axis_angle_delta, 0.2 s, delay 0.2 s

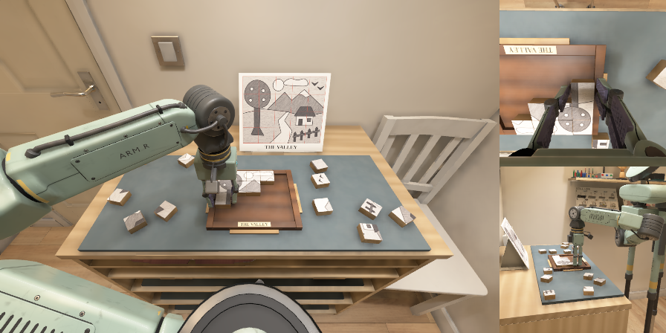R 543 70 54, 0 0 -100, 0 100 0, 46. Base. Head 0 45. Camera 238 0 466, 71 0 -70, 0 -100 0

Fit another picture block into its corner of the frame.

position: -0.5 4.5 1.8; rotation: 0.00 0.00 -1.00 9.0
head: -0.1 0.1
